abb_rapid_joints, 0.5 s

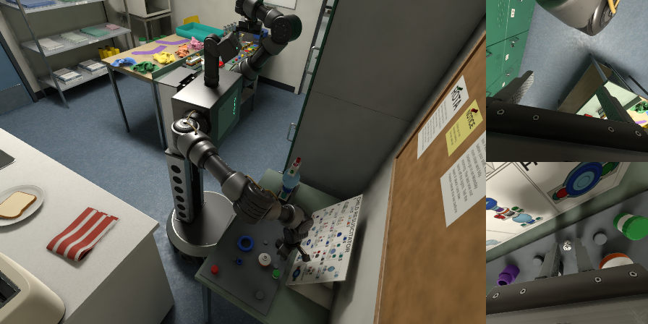R joints 89 31 -127 76 -53 7 -23, 574 -338 771, 0 0 -100, -34 -94 0, 25. L joints 140 -11 15 127 82 81 -162, 75 380 1361, -6 14 -99, -99 -12 4, 110. Torso joints 730. Base. Camera 484 -893 1807, -19 69 -69, 93 35 9
T_ROB_R: MoveAbsJ [88.9,31.3,-127.1,76.3,-52.9,7.4,-22.5], vmax, fine, tool0;
T_ROB_R: g_MoveTo 25.0;
T_ROB_L: MoveAbsJ [139.7,-10.5,15.5,126.8,82.2,80.9,-162.4], vmax, fine, tool0;
T_ROB_L: g_MoveTo 110.0;
Set_torso [730.4];
Set_base [0.0,0.0,0.0];

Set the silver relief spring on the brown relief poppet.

T_ROB_R: MoveAbsJ [89.0,31.4,-127.1,76.5,-53.0,7.4,-22.4], vmax, fine, tool0;
T_ROB_R: g_MoveTo 6.9;
